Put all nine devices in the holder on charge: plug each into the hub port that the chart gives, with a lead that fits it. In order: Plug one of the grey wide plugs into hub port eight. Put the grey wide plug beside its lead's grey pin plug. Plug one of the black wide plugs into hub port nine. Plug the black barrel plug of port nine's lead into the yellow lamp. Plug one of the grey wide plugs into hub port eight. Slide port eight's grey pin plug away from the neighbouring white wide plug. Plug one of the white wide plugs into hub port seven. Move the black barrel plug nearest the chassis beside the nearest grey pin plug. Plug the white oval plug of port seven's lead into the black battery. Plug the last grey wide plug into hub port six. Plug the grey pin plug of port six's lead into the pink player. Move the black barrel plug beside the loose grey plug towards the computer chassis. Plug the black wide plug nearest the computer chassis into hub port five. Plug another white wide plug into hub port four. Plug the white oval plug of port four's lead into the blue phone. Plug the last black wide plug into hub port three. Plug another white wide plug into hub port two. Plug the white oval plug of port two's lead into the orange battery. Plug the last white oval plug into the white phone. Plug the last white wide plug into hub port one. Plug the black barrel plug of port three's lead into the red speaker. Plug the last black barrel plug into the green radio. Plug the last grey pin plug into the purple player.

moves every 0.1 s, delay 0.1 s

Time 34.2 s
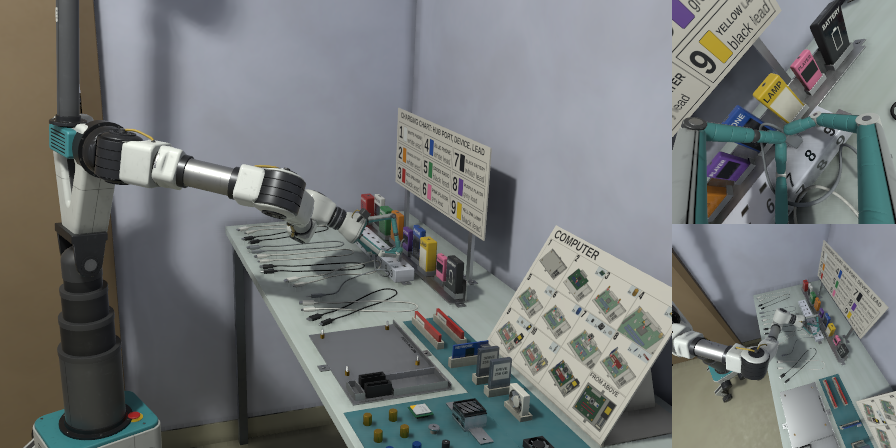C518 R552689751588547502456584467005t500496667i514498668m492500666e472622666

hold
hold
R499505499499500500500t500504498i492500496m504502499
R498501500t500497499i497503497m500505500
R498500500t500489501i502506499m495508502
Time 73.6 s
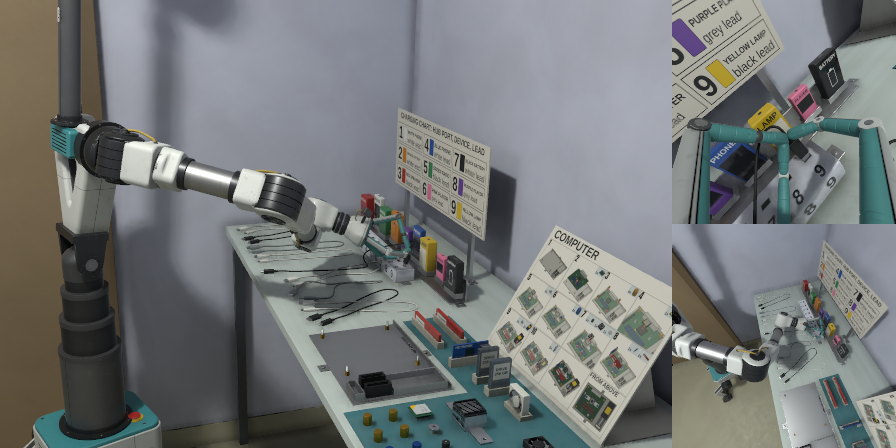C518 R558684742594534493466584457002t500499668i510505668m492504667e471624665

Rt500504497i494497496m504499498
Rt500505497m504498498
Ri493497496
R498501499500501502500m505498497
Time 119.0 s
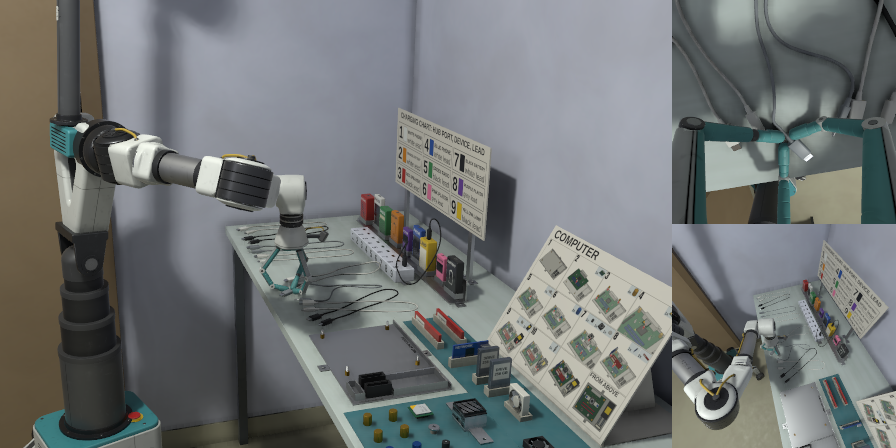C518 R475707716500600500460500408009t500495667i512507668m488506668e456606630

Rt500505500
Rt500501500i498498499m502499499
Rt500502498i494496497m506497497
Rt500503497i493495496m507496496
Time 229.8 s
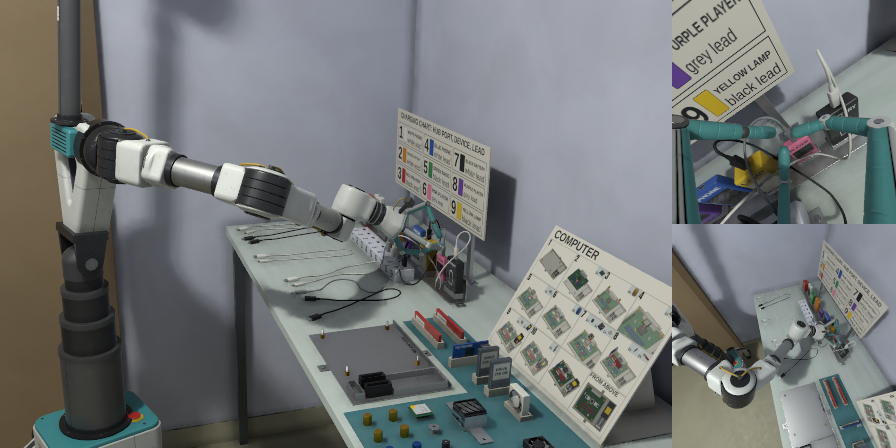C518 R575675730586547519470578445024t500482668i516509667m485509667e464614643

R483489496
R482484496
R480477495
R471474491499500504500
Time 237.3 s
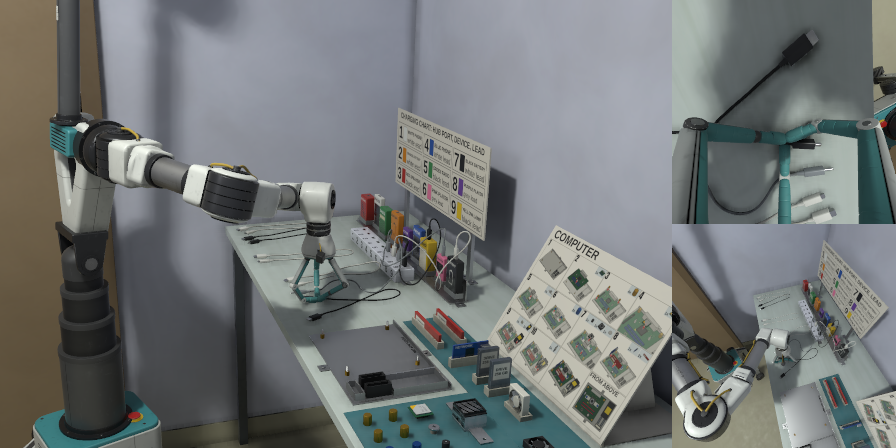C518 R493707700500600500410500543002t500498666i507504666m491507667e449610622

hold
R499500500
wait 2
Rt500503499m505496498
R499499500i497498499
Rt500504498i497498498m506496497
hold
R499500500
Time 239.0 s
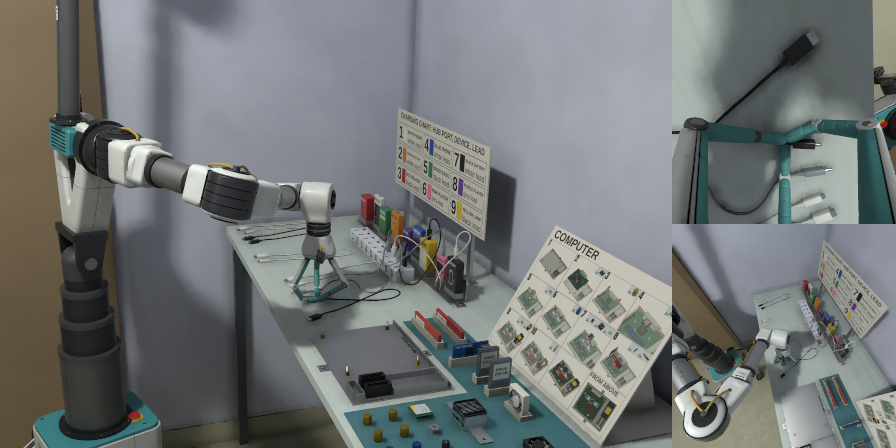C518 R493707700500600500410500543002t500498666i507504666m491507667e449610622

R499491500
R499485501t500503499i497498499m505496498
R498480501i498499499m504497498
R498476501
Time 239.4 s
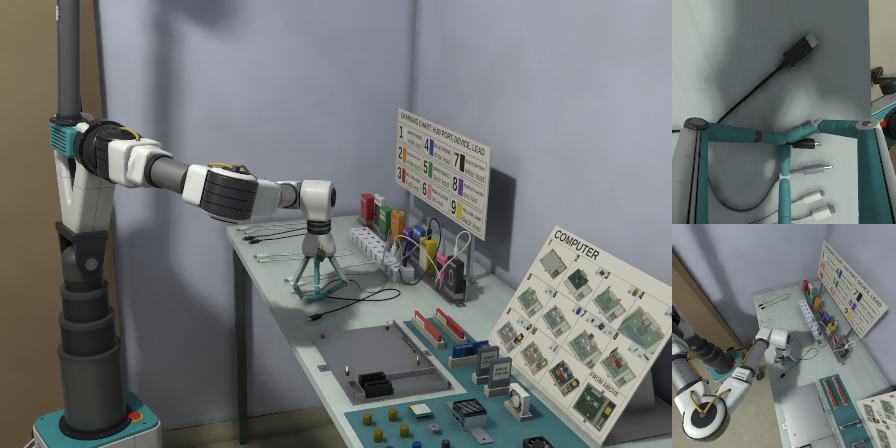C518 R493706700500600500410500543002t500498667i507504666m491506667e449610622

R499475500
R499481500m504496498
R499488500
hold
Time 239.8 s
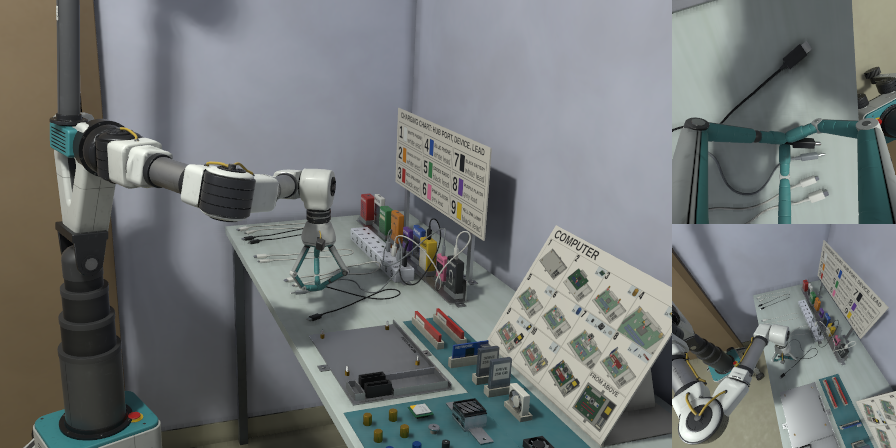C518 R493699700500600500410500543002t500498667i507504666m491507667e448609621

hold
hold
hold
R503498492500495500500
R507496483500489500500
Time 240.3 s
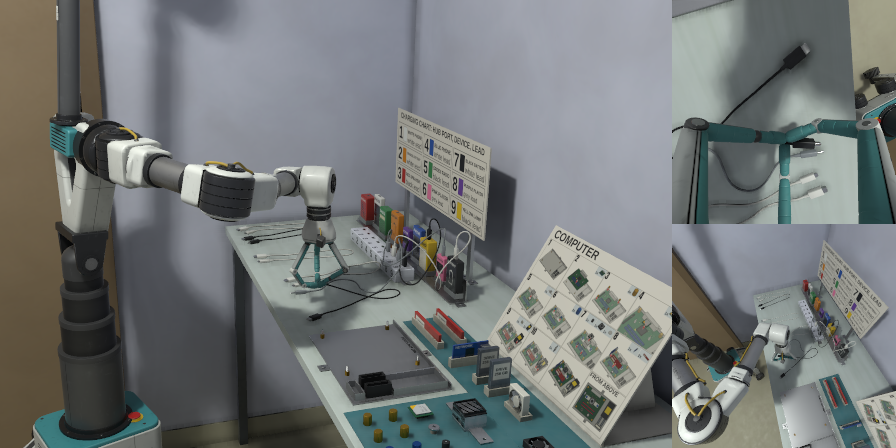C518 R493697700500600500410500543002t500498667i507504666m491506667e448608621

R511496475500483500500
R512496472500479500500
R513498472500477500500
R513499473500476500500
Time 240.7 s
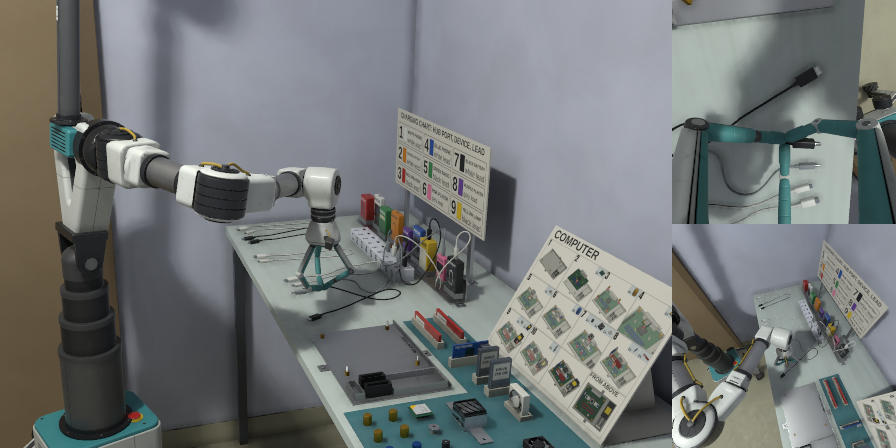C518 R496697693500600500404500528002t500497667i507504666m491506667e445608618

R512500473500475499500
R512502473500475499500
R512504473499476499500
R513507472499477500500
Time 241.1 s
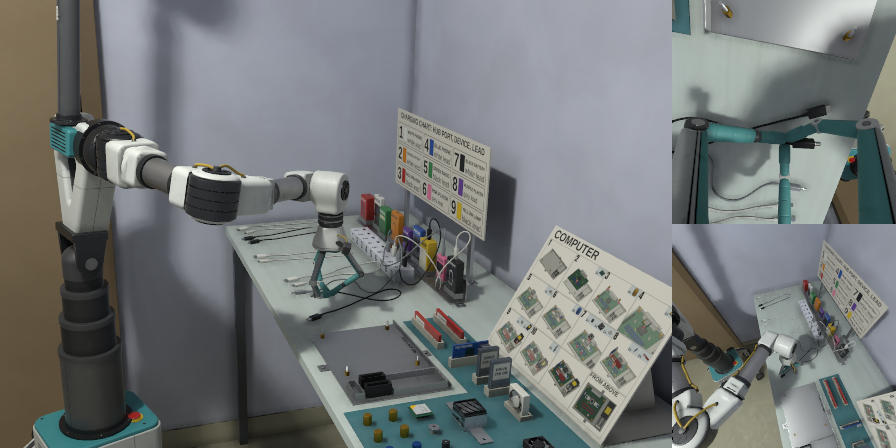C518 R501697684500600500400500501002t500497667i507504666m491506667e442608615

R514512470499480500500
R514518470500484500500
R511521476500490499500
R507520484
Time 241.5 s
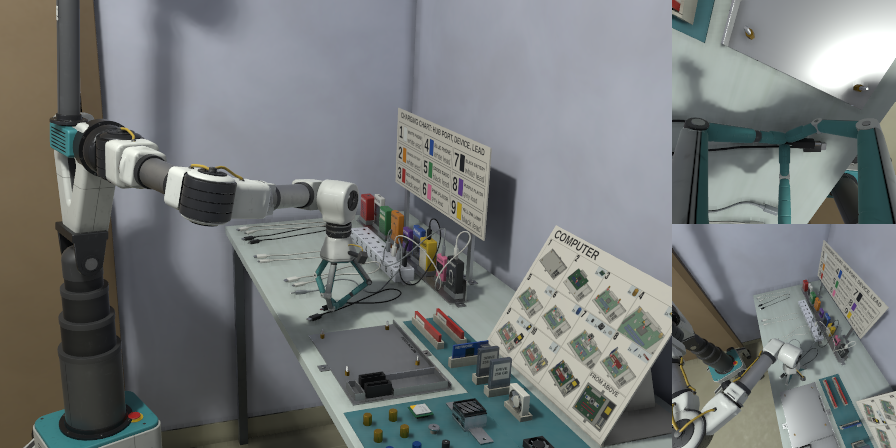C518 R505701675500600500403500477002t500497667i507504666m491506667e440608613

R503513492500498499500
hold
R499501499
hold
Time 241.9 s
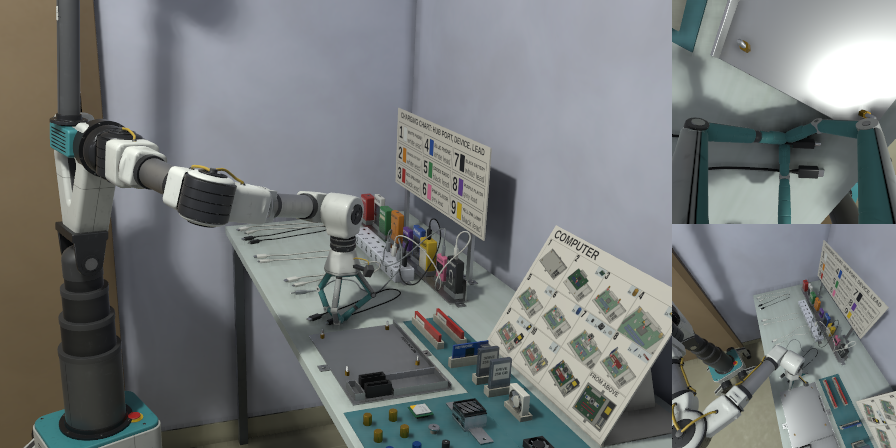C518 R508707671500600500404500473002t500497667i507504666m491506667e439609613

hold
hold
hold
hold
R498499501
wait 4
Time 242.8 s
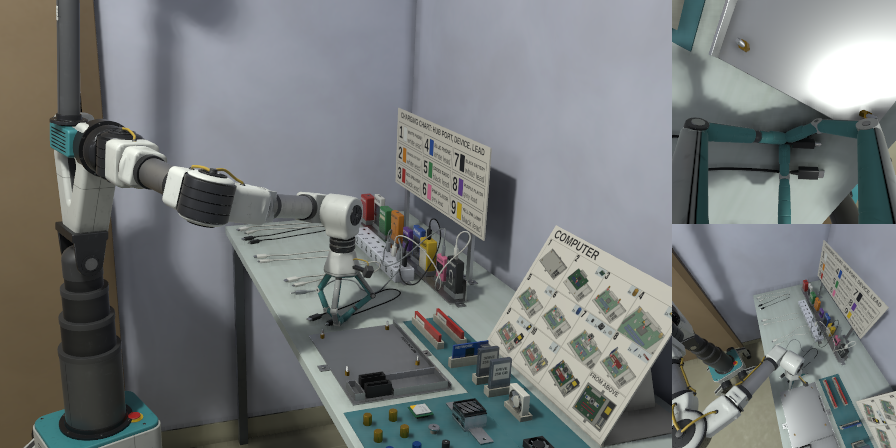C518 R507707671500600500404500473002t500497667i507504666m491506667e439609613

hold
Rt500499499i500500499m502498498
Rt500491500i505503500m497501499
Rt500486500i508505501m494503500
Rt500486501i508505502
hold
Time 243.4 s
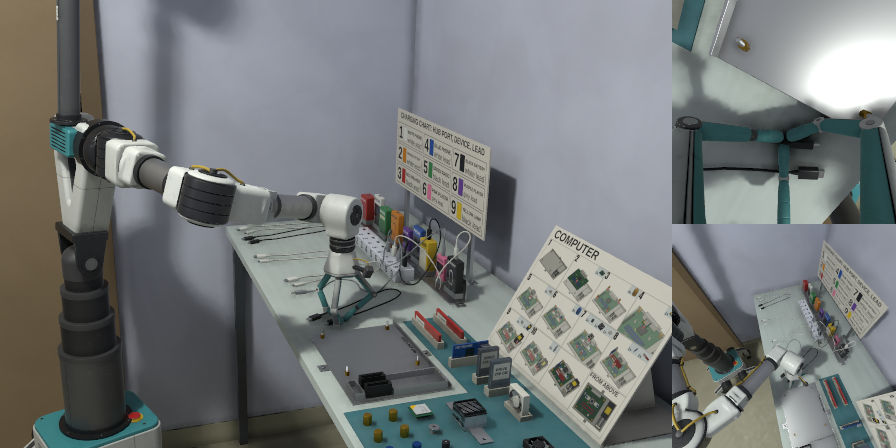C518 R507707671500600500404500473013t500489667i511507666m488507667e439609613

Rt500498500
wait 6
R499496501
R499493501
R499488501
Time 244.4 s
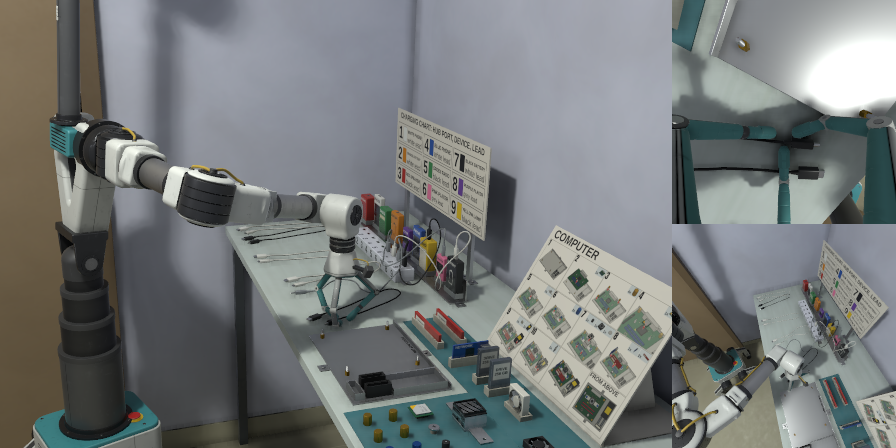C518 R507707671500600500404500473024t500482667i516509668m485509667e439609613

R498485500
R498481500
R499480500
R499484500
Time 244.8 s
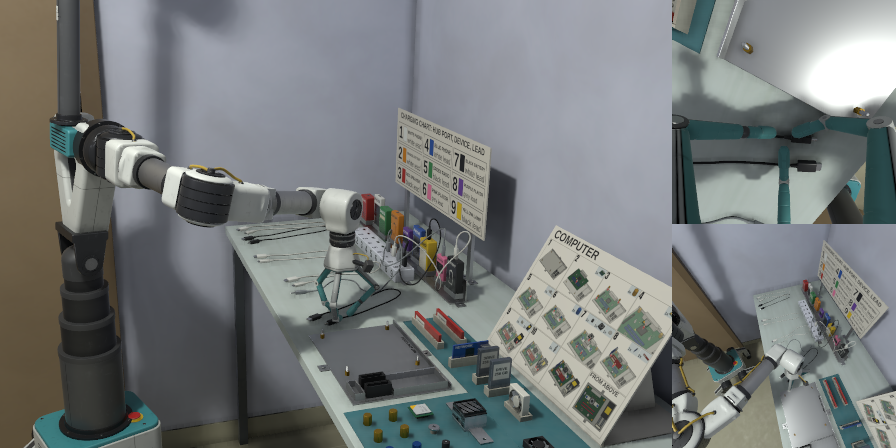C518 R507703671500600500404500473024t500482667i516509668m485509667e439608612

hold
hold
hold
hold
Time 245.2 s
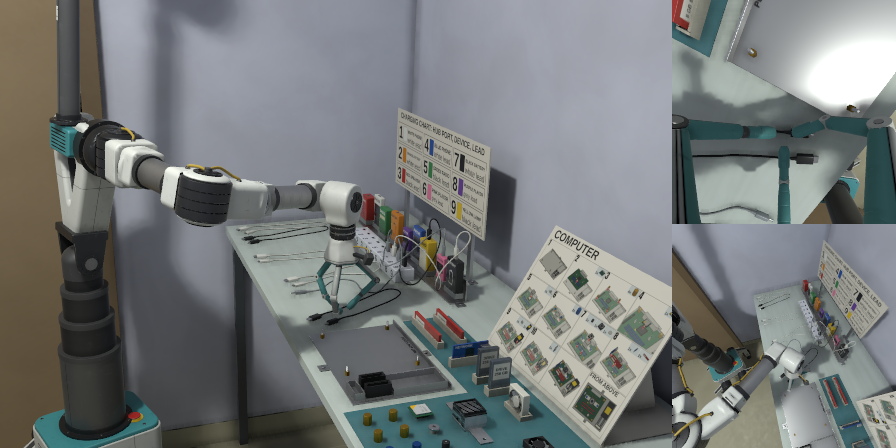C518 R507699671500600500404500473024t500482667i516509668m485509667e438608612

R498499501
R498499502 B499498500
R497499504 B499496500
R497499506 B498495500
R497499508 B498493500
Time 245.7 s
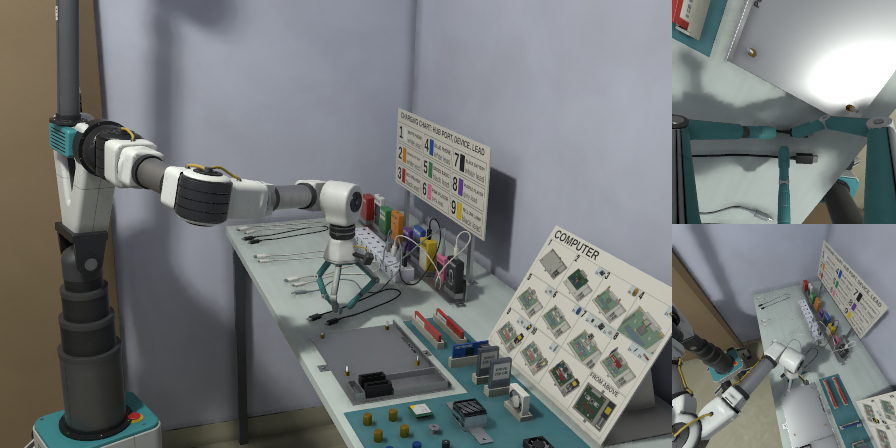C518 R507699671500600500404500473024t500482667i516509668m485509667e438608611

R495498511 B497491500
R495498513 B496490500
R494499514 B496489500
R493498516 B496487500
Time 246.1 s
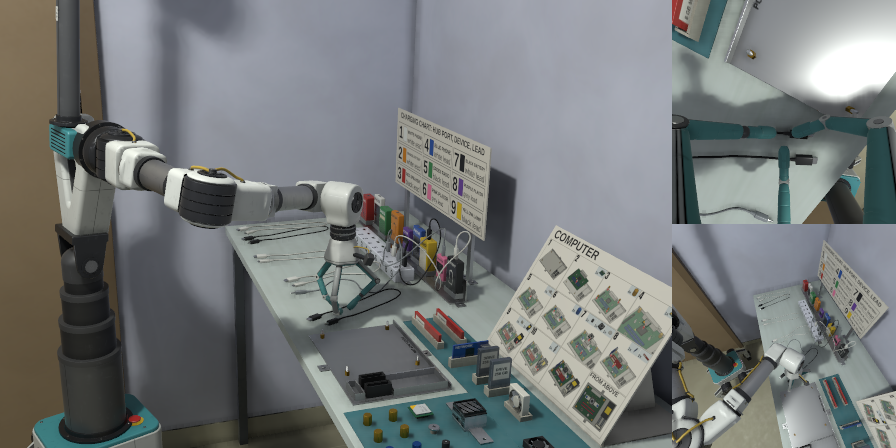C518 R508700670500600500404500473024t500482667i516509668m485509667e441608609

R493499518 B495486500
R493499518 B495486500
R492498519 B495485500
R493498520 B495485501
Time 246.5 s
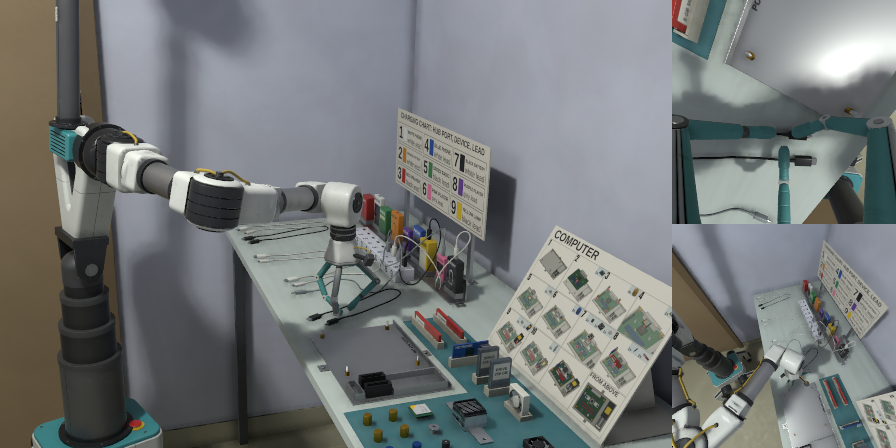C518 R508700670500600500404500473024t500482667i516509668m485509667e445608605

R492498521 B495485501
R492498521 B495485500
R492498521 B494485500
R493499519 B495485500
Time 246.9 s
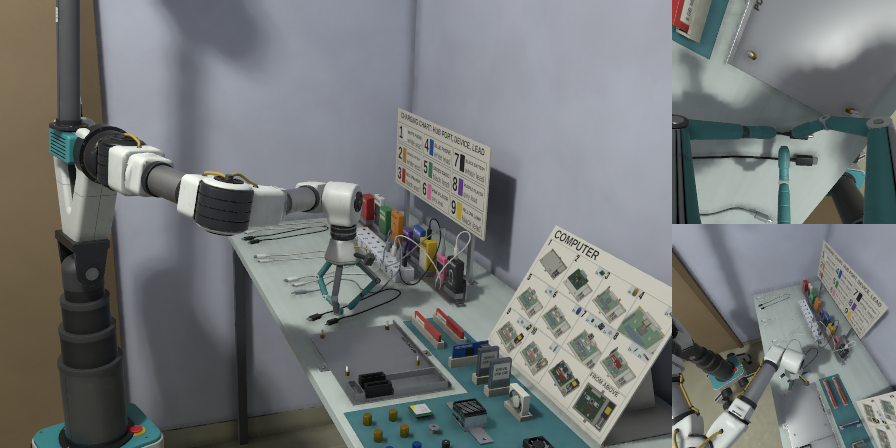C518 R508699670500600500404500473024t500482667i516509668m485509667e450609600

R492499518 B495486500
R493499518 B496487500
R493498516 B496489500
R494498515 B496490500
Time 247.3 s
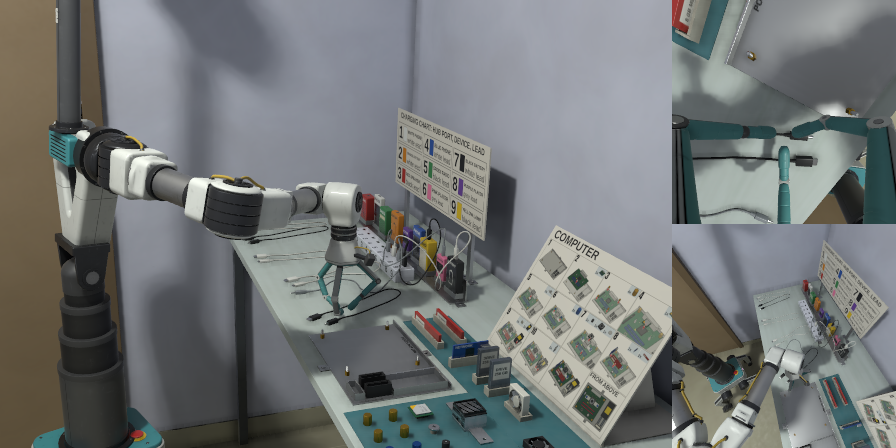C518 R508699670500600500404500473024t500482667i516509668m485509667e454609597

R494499513 B497491500
R495498510e505498504 B498493500
R496499508e504497504 B498495500
R497498506 B498496500
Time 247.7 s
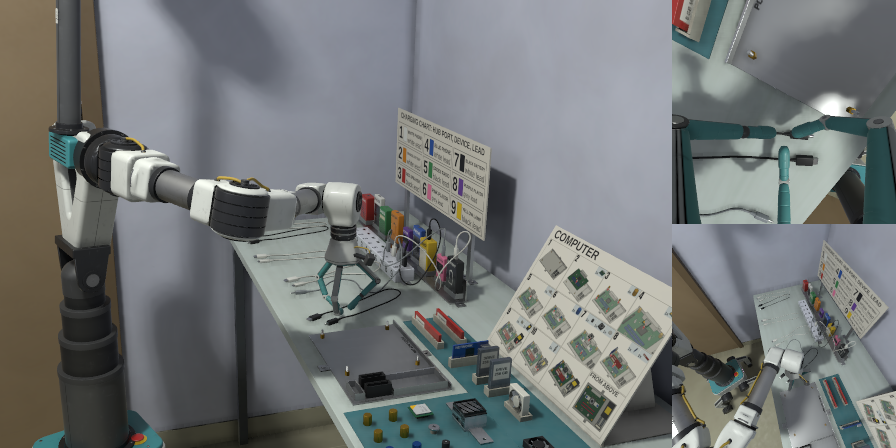C518 R508700670500600500404500473024t500482667i516509668m485509667e457609595

R497498504
R498499502
hold
hold
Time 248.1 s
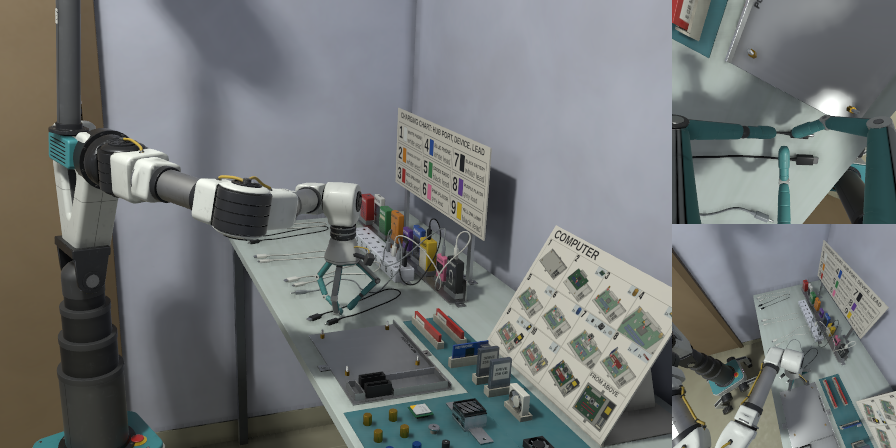C518 R508700671500600500404500473024t500482667i516509668m485509667e458609595

hold
R498499500500499500500
R495499502500493500500
R492500504500485500500
R490500506500479500500
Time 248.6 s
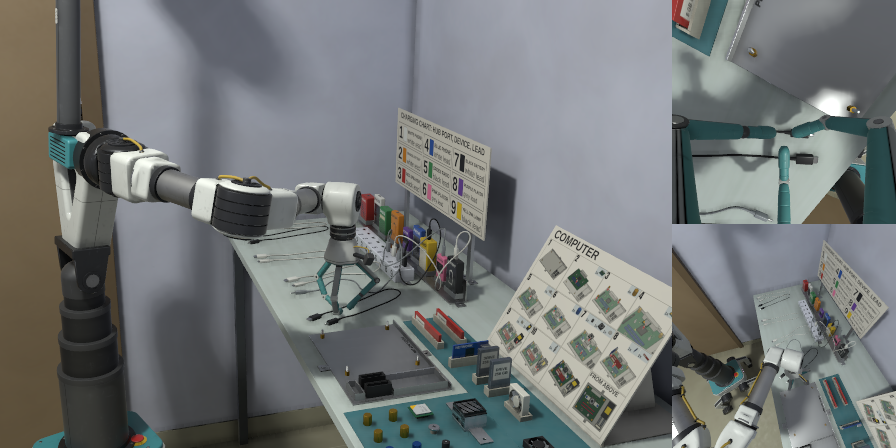C518 R507700671500600500404500471024t500482667i516509668m485509667e458609595

R490500506500477500500
R491500505500476500500
R491500505500476500500
R491500505500476500500
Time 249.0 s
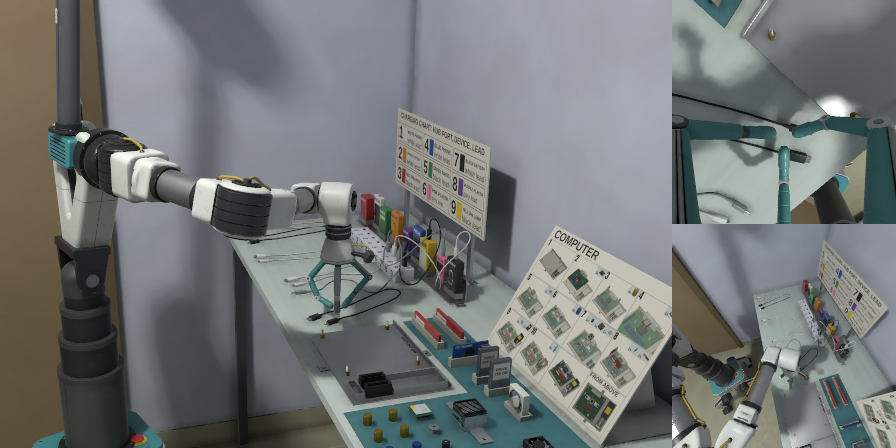C518 R505700673500600500414500449024t500482667i516509668m485509667e459609595

R491500505500476500500
R491500505500476500500
R491501505500476500500
R490501505500476500500
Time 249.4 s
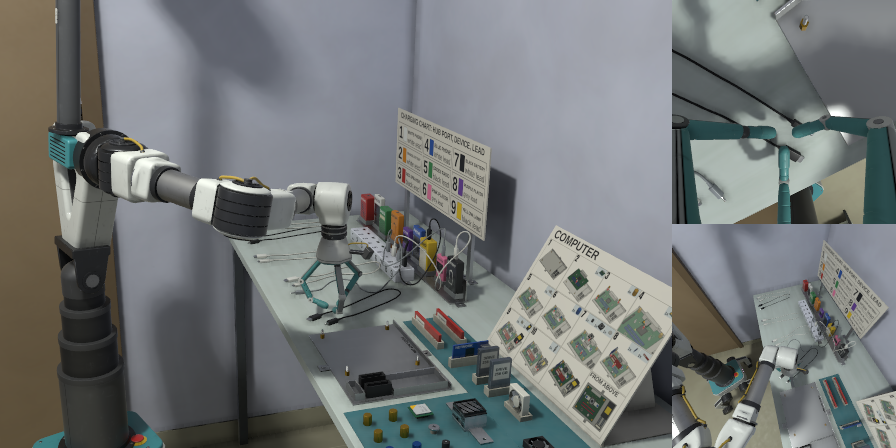C518 R502701674500600500431500427024t500482667i516509668m485509667e459609595

R489502506500477500500
R485504508500482500500
R482507511500487500500
R483510510
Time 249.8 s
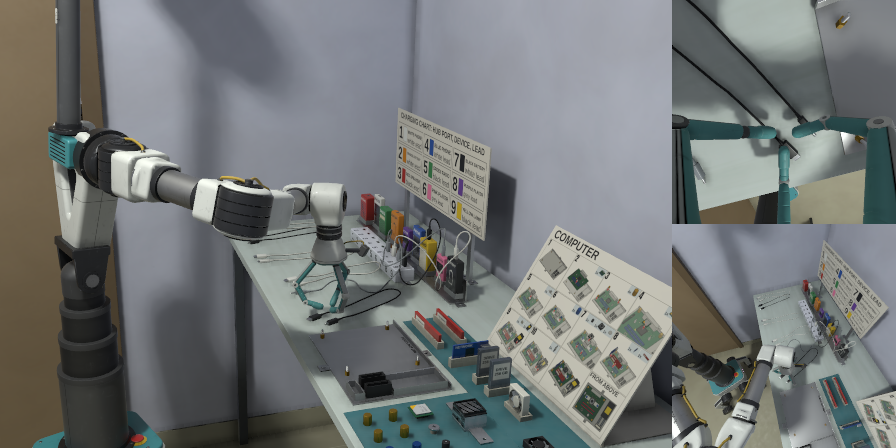C518 R499702676500600500452500412024t500482667i516509668m485509667e459609596

R487512508
R492511504
R495508502
R497505501
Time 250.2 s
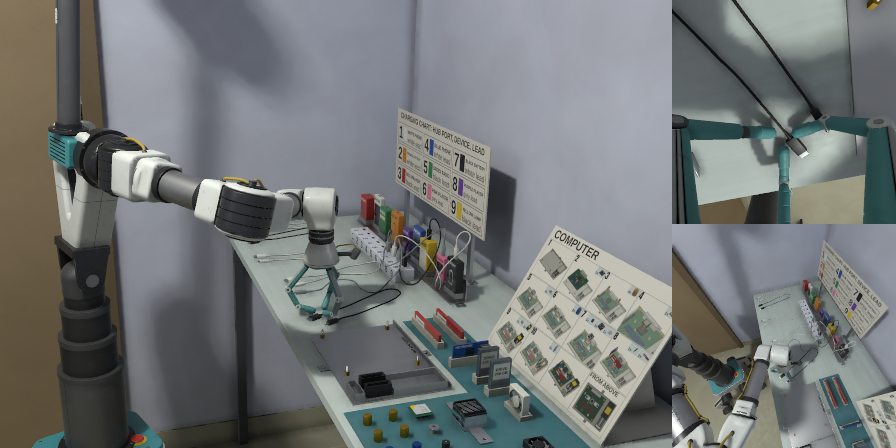C518 R495705679500600500457500409024t500482667i516509668m485509667e460610597

R498503501
hold
hold
Ri499499500
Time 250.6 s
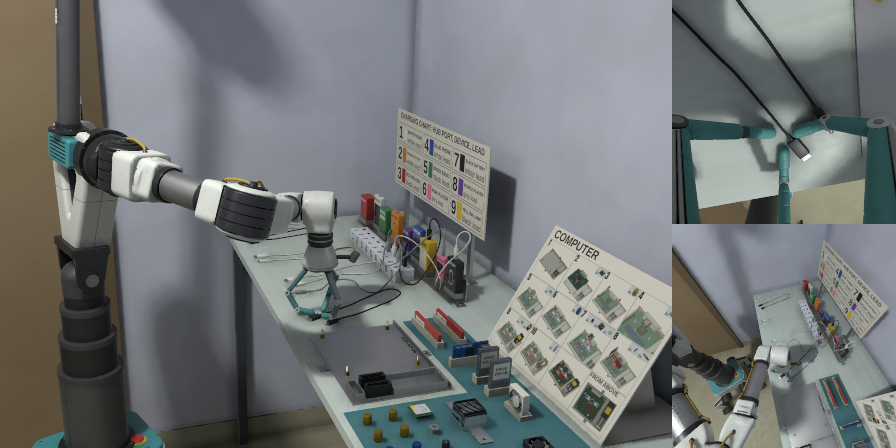C518 R494707679500600500457500410024t500482667i516509668m485509667e460611597

hold
hold
hold
hold
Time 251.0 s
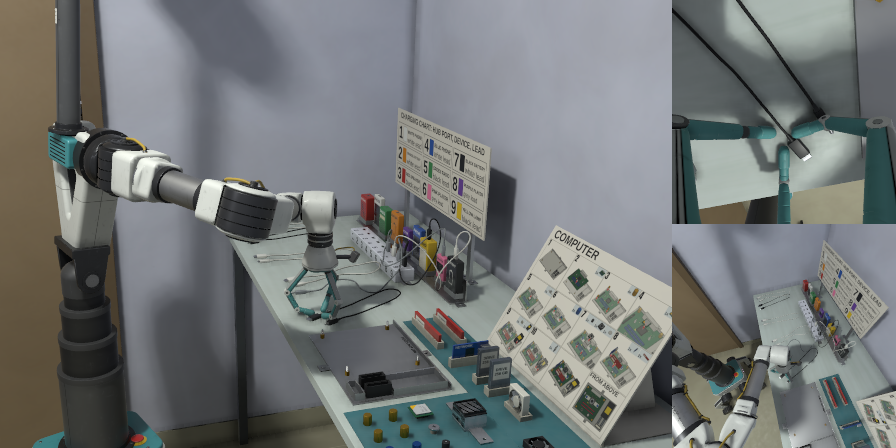C518 R494707679500600500457500410023t500482667i515509668m485509667e460611597

Rt500505500i496497500m504498500
hold
Rt500505500i496498500m504498500
Rt500505500i496498500m504497500
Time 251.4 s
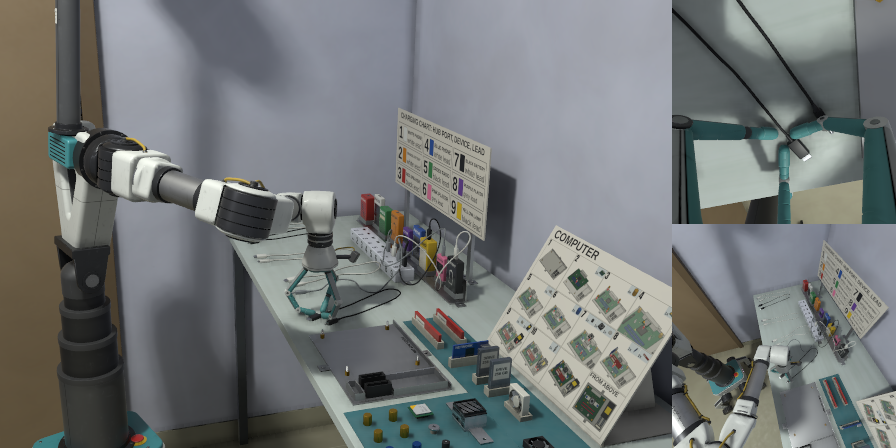C518 R494707679500600500457500410016t500486667i513507667m487508667e460611597

Rt500505500i496498500m500499500
Rt500505500i500501500m499500500
Rt500505501i501501500m500501500
Rt500505500
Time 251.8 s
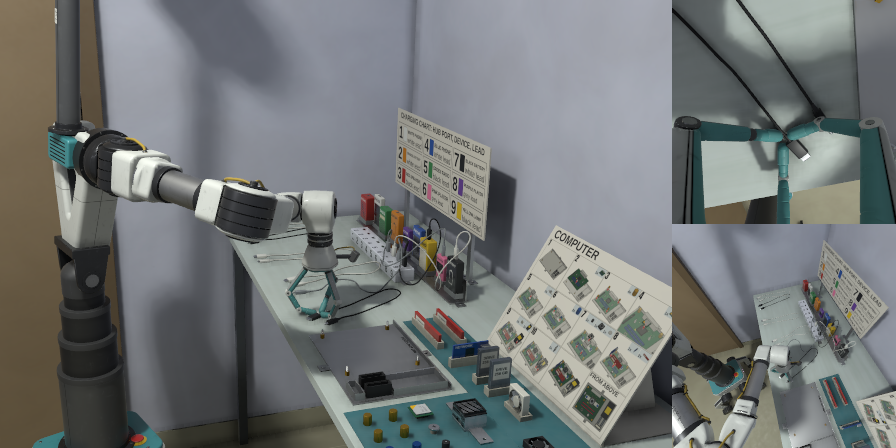C518 R494707679500600500457500410010t500492667i511506668m487506668e460611597

R499499499t500505500
Rt500505500
Rt500505500
Rt500502498i497498498m503498498
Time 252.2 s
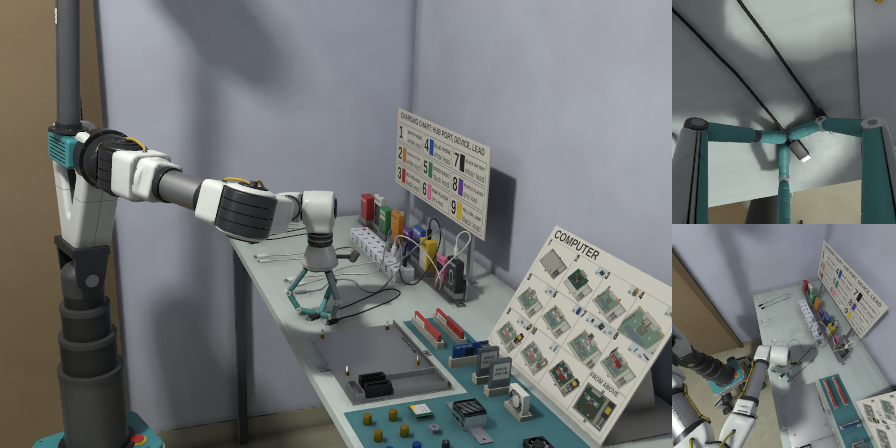C518 R494707679500600500457500409007t500498668i512507668m488507668e460611597

Rt500503497i493496497m507496497
Rt500503497
R498500501
hold
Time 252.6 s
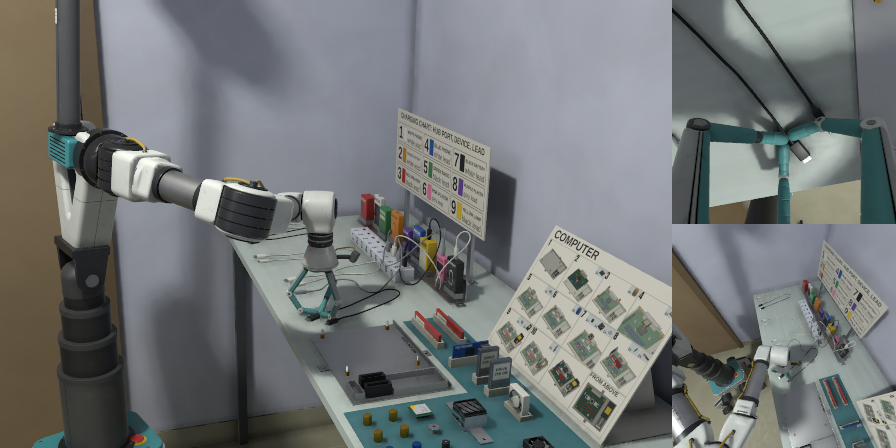C518 R495707679500600500457500410002t500499667i510506667m492504666e460611597

Rt500504498i494496498m504498498
R499499500
R499499500
hold
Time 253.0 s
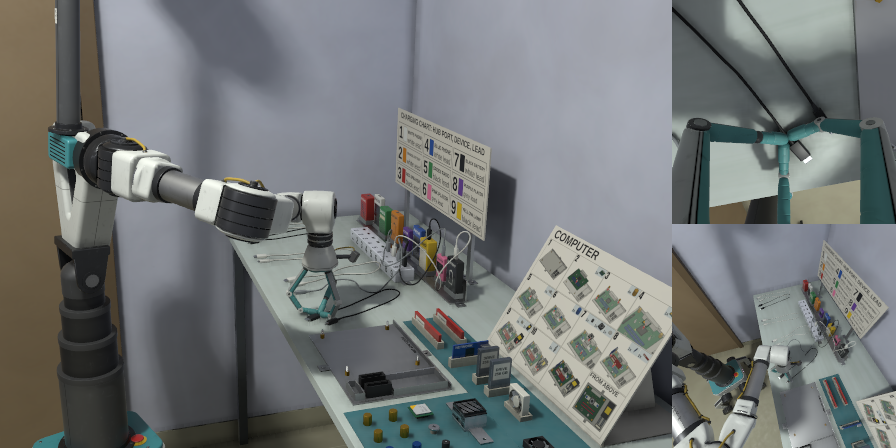C518 R494707679500600500457500410002t500499667i510506667m492504666e460611597

Ri494496497
hold
hold
R499495500
R499491500
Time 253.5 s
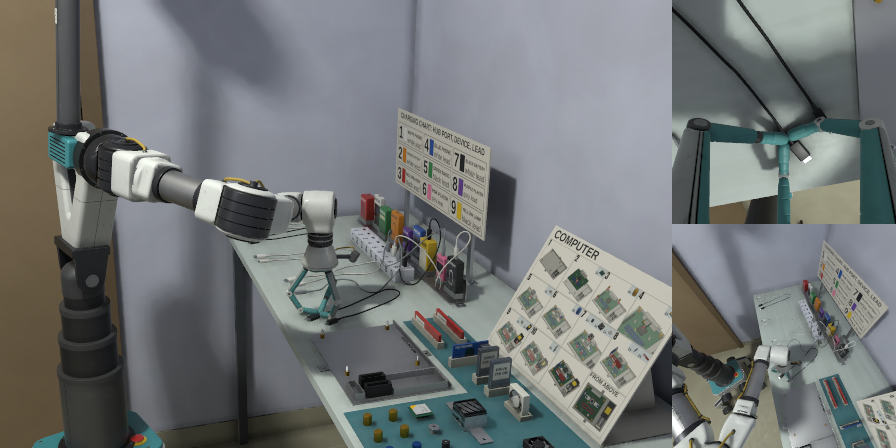C518 R494707679500600500457500410002t500499667i510506667m492504666e460611597

R499486500i495497498
R498481500t500502499i496498499m502499500
R498477501i497498499m501500500
R499475501
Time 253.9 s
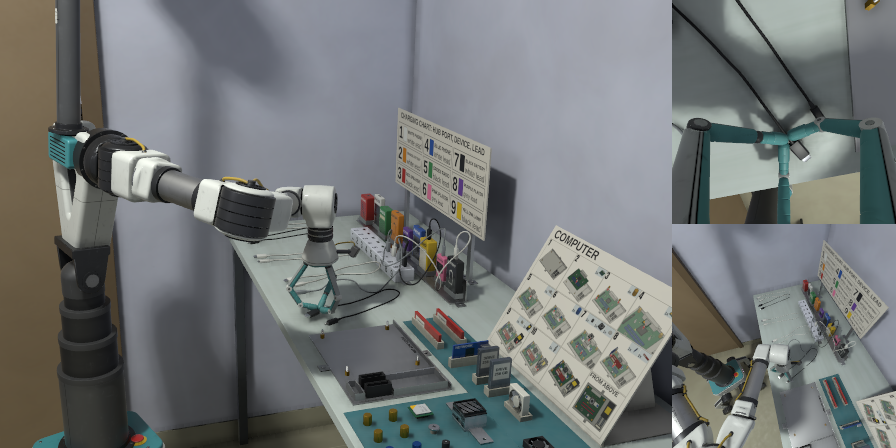C518 R494703679500600500457500410002t500499667i510506668m492504667e460610596

R499480500m502499499
Ri496498498
hold
hold
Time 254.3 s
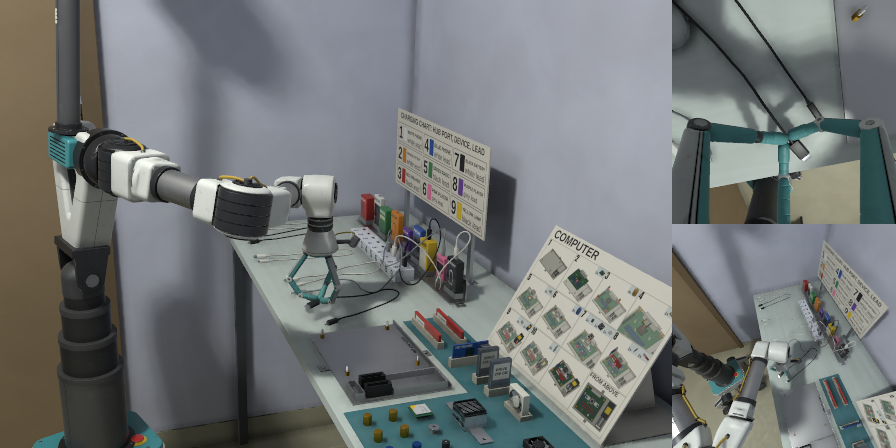C518 R494697679500600500457500410002t500499667i510506668m492505667e459609595

hold
R503487507500500499500
R508475515501501497500
R514466529502503492500
R517465540503505488500
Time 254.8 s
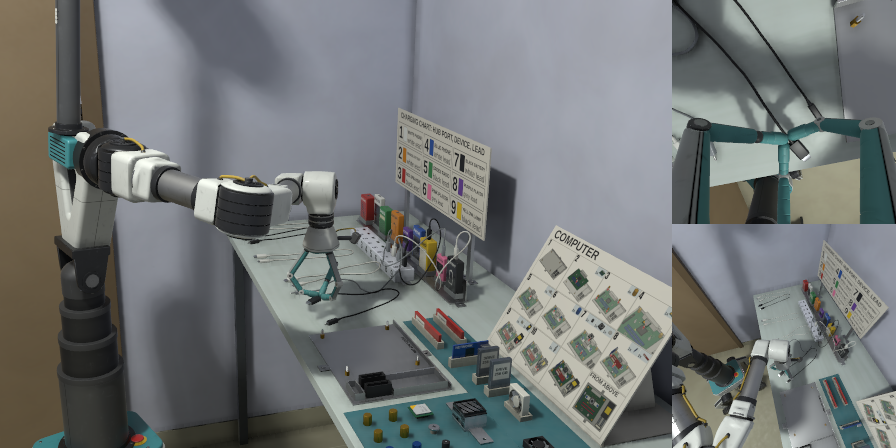C518 R496694681501600500457501410002t500499667i510506668m492504667e460609596

R518467550504507484500
R519471555505508481500
R518475557506509479500e522498532
R517480556507509478500
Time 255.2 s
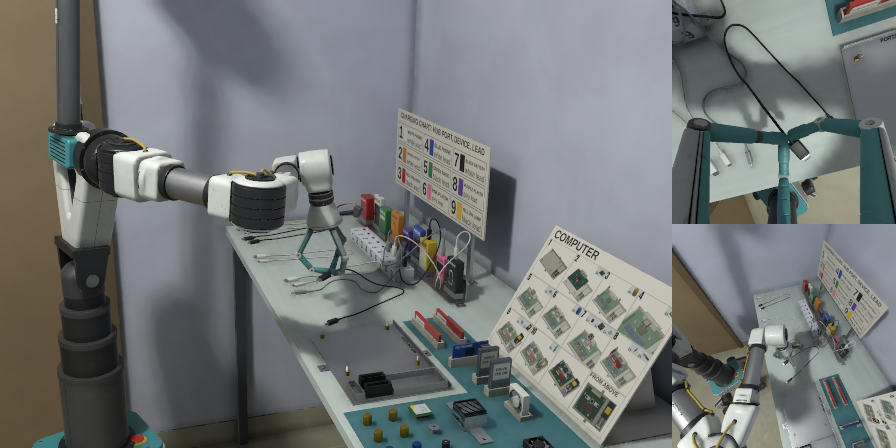C518 R503684695517599503452511413002t500499667i510506668m492504667e466608605

R516483555508509478500
R515485553509509478500
R515487552510508478500
R515489552510508478500
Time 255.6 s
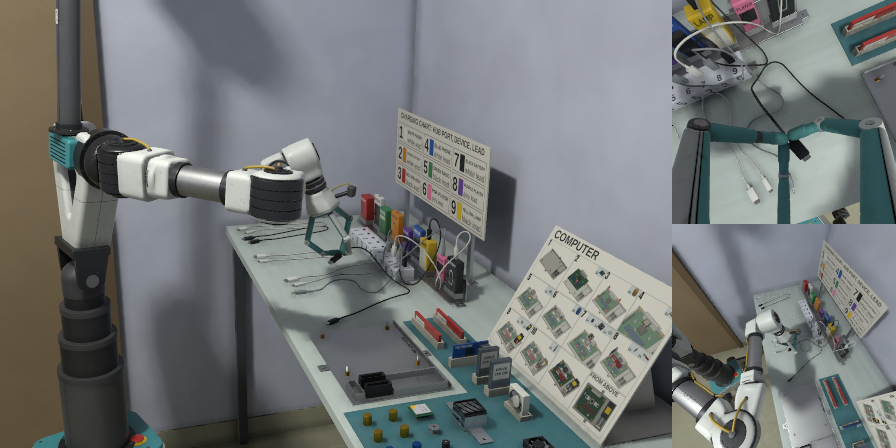C518 R511678713540591508448530420002t500499667i510506668m492504667e474608617

R515491551510507479500
R515492551511507479500
R515493551511507479500
R516493552512507478500e510516546
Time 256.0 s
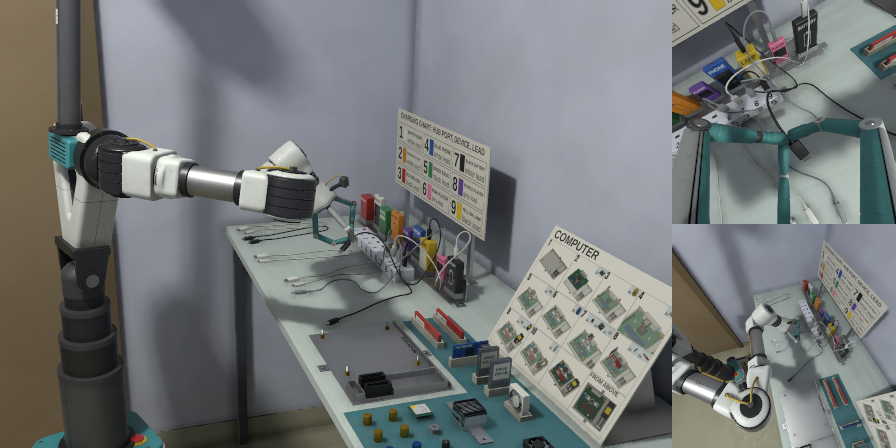C518 R518674730561578512451550428002t500499667i510506668m492504667e479612631

R516495553512506478500
R518496555512505478500
R519498556512504479500
R521499559513504479500t500503498m503499498
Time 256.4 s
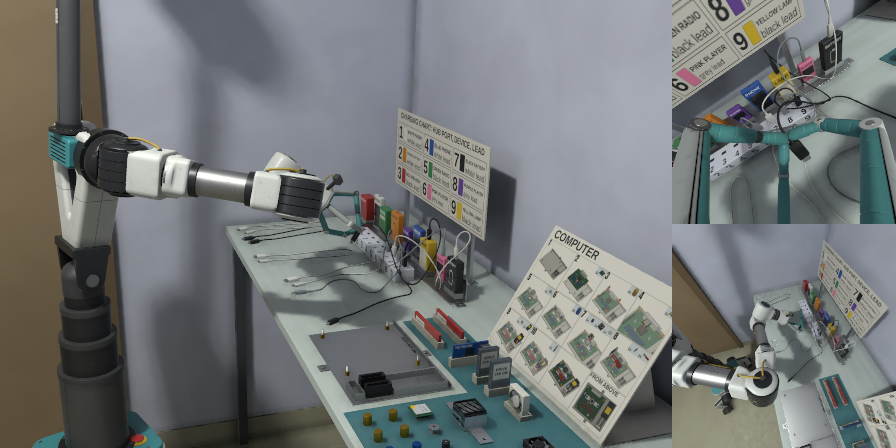C518 R525671747579560516460569439002t500499667i510506668m492504667e482618647

R523503561513503480500i495497497
R525506561512503481500t500504498i494496497m504498498
R527510555509502485500t500504498
R527514547505501489500m505498498e490516545
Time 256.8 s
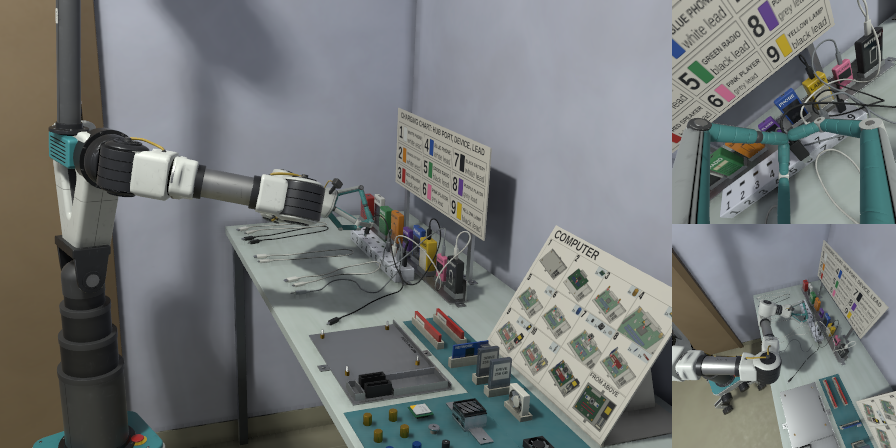C518 R534671767590539518474584452002t500500667i510506667m492504667e482626666

R524515534503500493500t500504497e492511532
R519514521i494496496
R511509511
R505504504t500503499i496497498m503498499
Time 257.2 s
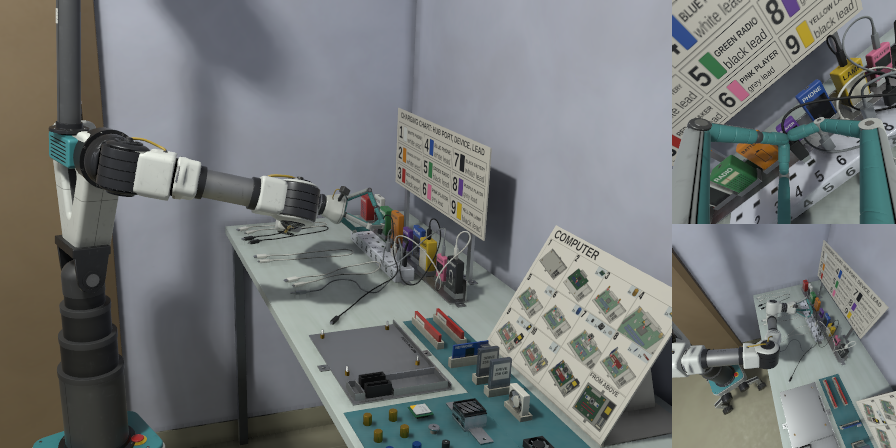C518 R543675780594528519482588456001t500500667i510506668m492504666e479631679

R501500502500499500500
R499499500
hold
Rm503499499
